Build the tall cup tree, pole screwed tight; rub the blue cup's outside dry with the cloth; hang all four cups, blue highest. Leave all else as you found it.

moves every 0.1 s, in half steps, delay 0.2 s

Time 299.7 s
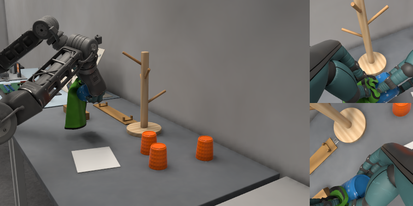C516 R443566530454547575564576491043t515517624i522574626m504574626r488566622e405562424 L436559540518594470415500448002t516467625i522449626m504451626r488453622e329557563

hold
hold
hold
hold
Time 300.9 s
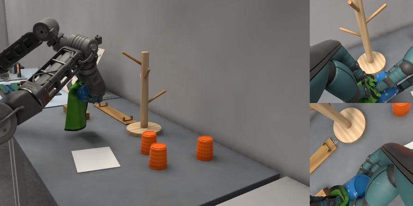C516 R443567530454548575564576491043t515517624i522574626m504575626r488566622e405562424 L436561540518594471414500448002t516467625i522449626m504451626r488453622e328558562

hold
hold
hold
hold
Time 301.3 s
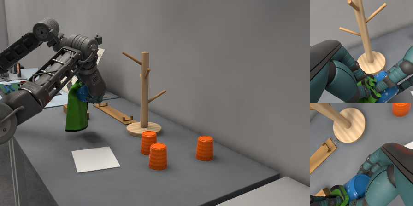C516 R443567530454548575564576491043t515517624i522574626m503575626r487565621e405562424 L436561539518594471414500448002t516467625i522449626m504451626r488453622e328558562

hold
hold
R498498502500500502500
hold
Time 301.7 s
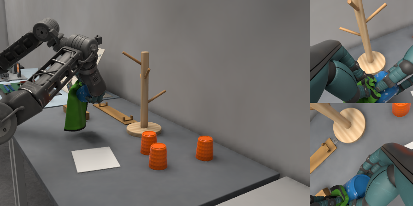C516 R443567530454548575564576491043t515517624i522574626m503575626r487564621e405562424 L436561539518594471414500448002t516467625i522449626m504451626r488453622e328558562

hold
hold
R498498504508492488500
R496498508517484477500
